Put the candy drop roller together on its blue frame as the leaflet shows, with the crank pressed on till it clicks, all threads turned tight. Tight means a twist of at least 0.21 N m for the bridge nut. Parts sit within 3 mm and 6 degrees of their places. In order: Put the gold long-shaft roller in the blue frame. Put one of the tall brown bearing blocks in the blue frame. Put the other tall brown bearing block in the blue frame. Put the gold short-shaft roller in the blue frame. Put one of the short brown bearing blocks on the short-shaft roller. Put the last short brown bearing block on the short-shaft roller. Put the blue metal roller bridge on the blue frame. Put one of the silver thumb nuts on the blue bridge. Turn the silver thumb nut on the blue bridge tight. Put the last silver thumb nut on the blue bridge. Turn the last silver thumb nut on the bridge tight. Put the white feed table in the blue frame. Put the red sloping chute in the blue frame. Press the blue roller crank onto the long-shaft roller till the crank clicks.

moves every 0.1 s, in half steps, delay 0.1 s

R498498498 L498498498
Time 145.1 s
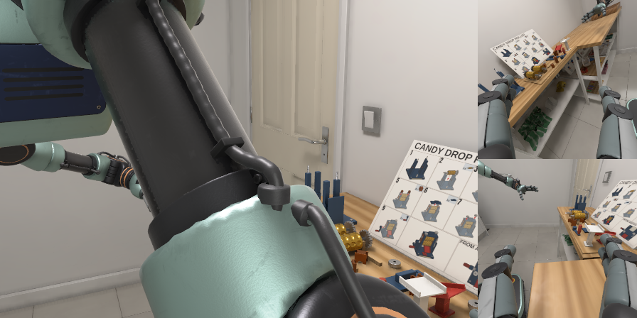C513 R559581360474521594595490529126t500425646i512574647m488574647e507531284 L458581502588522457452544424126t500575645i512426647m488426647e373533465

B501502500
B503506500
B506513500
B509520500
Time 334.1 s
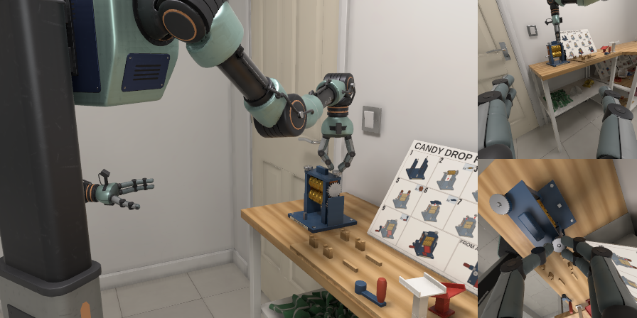C513 R569571542501600500597499478011t500485645i512514647m488514647e522525478 L419598561600502491491519402126t500575645i512426647m488426647e346545507

R500508496500612502500m500502501
R500508496500612502500
R500508494500612502500
R500508494500614502500
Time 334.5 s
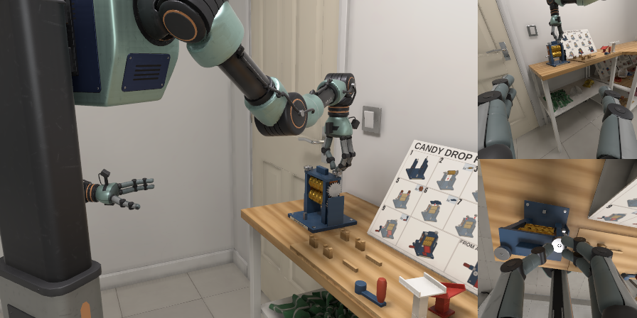C513 R570571542501600500550500413011t500485645i512514647m488514647e522525479 L419598561600502491491519402126t500575645i512426647m488426647e346545507

R500508494500612500500
R500508496500606500500m500502501
R498508496500566502500i500503501
R498508496500526502500
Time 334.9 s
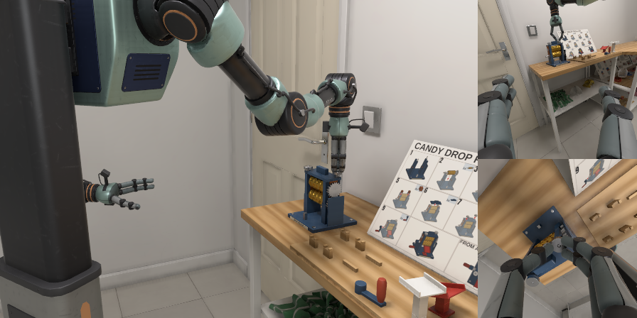C513 R570571542501600500471500404011t500485645i512514647m488513647e522525479 L419598561600502491491519402126t500575645i512426647m488426647e346545507

hold
hold
R496498496
R496490496500494500500
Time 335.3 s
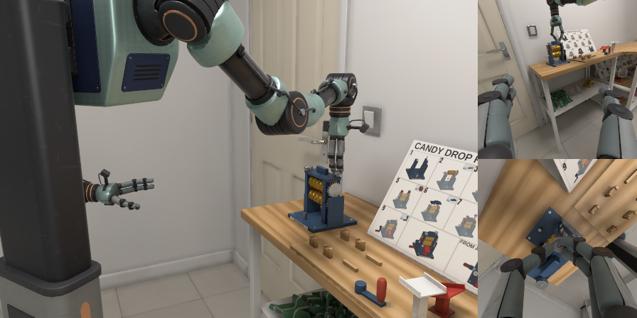C513 R571571542501600500461500408011t500485645i512514647m488513647e523524479 L419598561600502491491519402126t500575645i512426647m488426647e346545507

R498490498500456500500i500501500
R498494498500414500500i500498499m500499499
R496496498500392500500
R496498496500388500500
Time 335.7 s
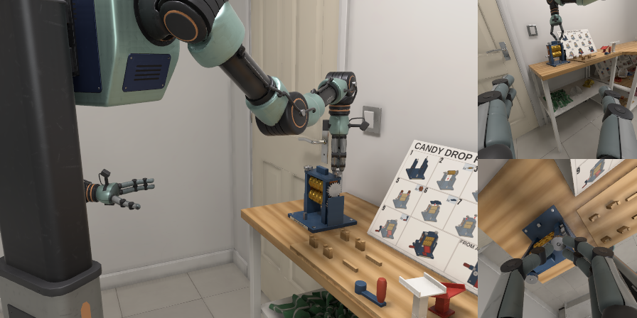C513 R570570542501600500493500400013t500485645i512515647m488515647e522525479 L420598561600502491491519402126t500575645i512426647m488426647e346545507

R496498496500388500500
R498498496500388500500
R498498496500390500500
R498498496500388500500
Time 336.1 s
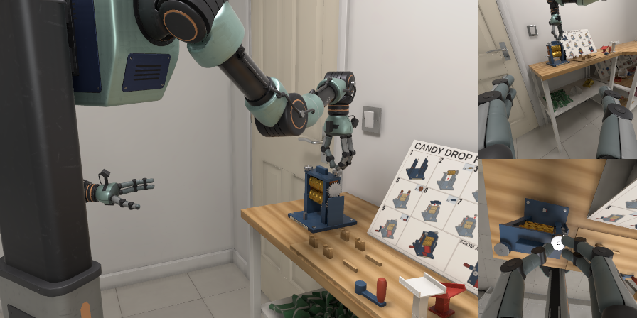C513 R569570542501600500569499428011t500485645i512514647m488514646e522525479 L419598561600502491491519402126t500575645i512426647m488426647e346545507

R498498496498390500500
R500498494498390500500
R500498494500392500500
R500498494500388500500
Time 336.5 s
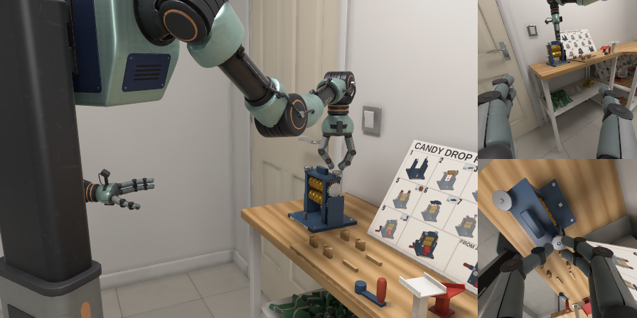C513 R569570541501600500600499492011t500485645i512514647m488514646e522525478 L419598561600502491491519402126t500575645i512426647m488426647e346545507

R500500496500386500500
R500500496498390500500
R502498496498390500500
R502498496500392502500
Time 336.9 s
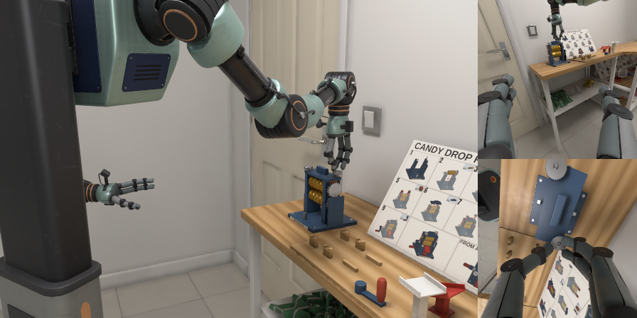C513 R569570541501600500572499569011t500485645i512514647m488514646e522526478 L420598561600502491491519402126t500575645i512426647m488426647e346545507

R502498496500390502500
R502498498500388500500
R502498498500388500500
R500498498500388500500
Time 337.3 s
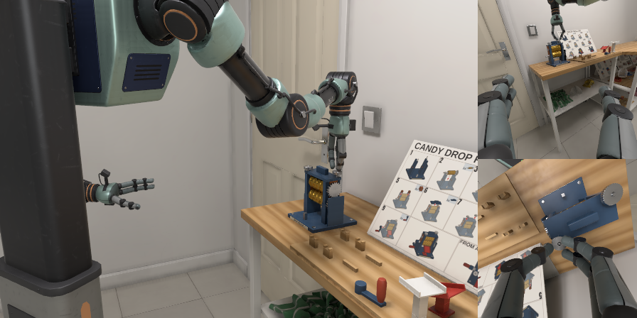C513 R570570540500600500488500599011t500485645i512514647m488514646e523525478 L420598561600502491491519402126t500575645i512426647m488426647e346545507

R500498500500390500500
R502498500500390500500
R502498500500390500500
R500498500500388500500
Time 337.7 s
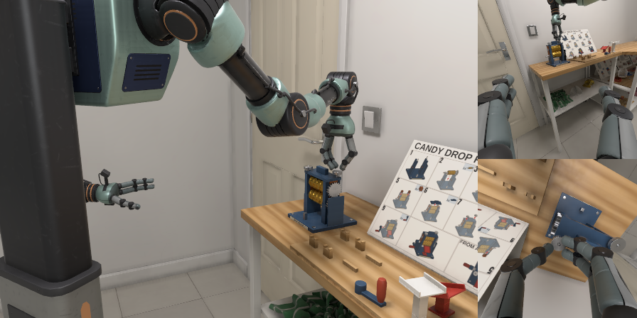C513 R570570541500600500418500558011t500485645i512514647m488514646e523525478 L420598561600502491491519402126t500575645i512426647m488426647e346545507

R498498500500390500500
R498498500500396498500
R500504500500436498500
R500512498500482500500
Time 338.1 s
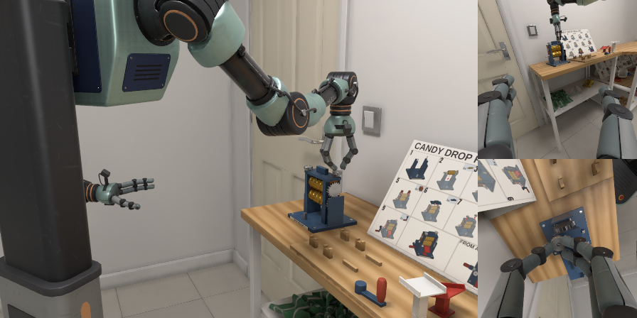C513 R571570541500600500402500481011t500485645i512514647m488514646e523525478 L420598561600502491491519402126t500575645i512426647m488426647e346545507

R500510496500542500500
R500506496500590500500
R500504496502608500500
R500504496502614500500
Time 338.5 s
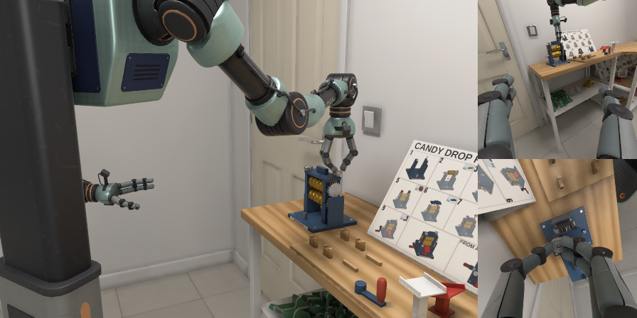C513 R571571541501600500400501492011t500485645i512513646m488514646e523525479 L419598561600502491491519402126t500575645i512426647m488426647e346545507

R500504496500614500500i500501501
R500504496500614500500
R498504496500614500500m500499501
R498504496500612500500i500502501
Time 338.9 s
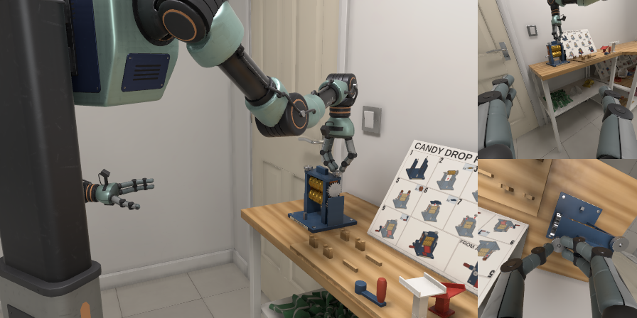C513 R570572541500600500435500576010t500485645i512512646m488514646e523525478 L419598561600502491491519402126t500575645i512426647m488426647e346545507

R498504496500612500500
R498506496500614500500i500503501
R498506494500614500500m500500501
R498506494500614500500
